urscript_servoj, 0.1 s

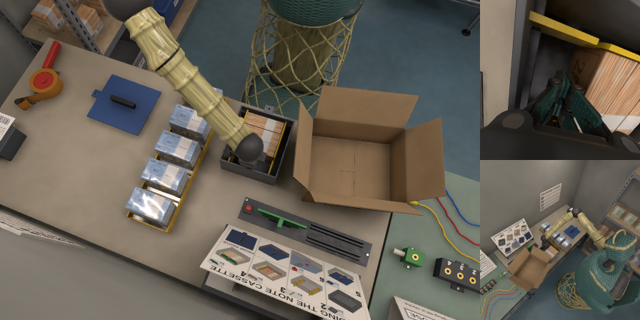R joints 103 14 47 98 114 54 154, 657 22 49, -20 -1 -98, -98 -4 20, 0. Torso joints 793. Base. Camera 1053 153 1207, -31 -14 -94, -37 93 -2
servoj([1.7960, 0.2525, 0.8238, 1.7086, 1.9836, 0.9428, 2.6846])
rq_move(255)
set_torso([0.793])
set_base([0.000, 0.000, 0.0000])

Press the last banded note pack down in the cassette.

servoj([1.8104, 0.2574, 0.8345, 1.7045, 1.9995, 0.9616, 2.6722])
